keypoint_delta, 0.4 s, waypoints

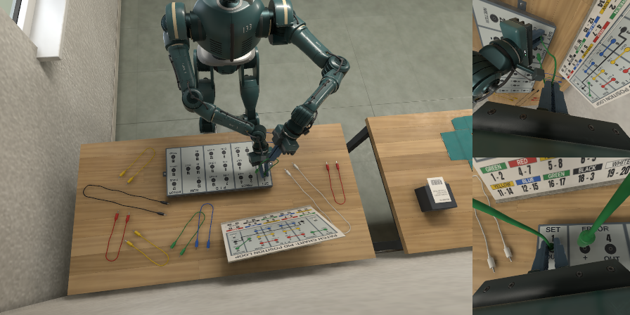R 177 1183 350, 20 77 -61, -95 0 -31, 12. L 179 977 358, -36 84 -40, 27 -32 -91, 3. Base. Camera 1243, 4 94 34, 100 -4 0

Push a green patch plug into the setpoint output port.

R499500499515503509481503498 L500500499502499496499502504 B500500500
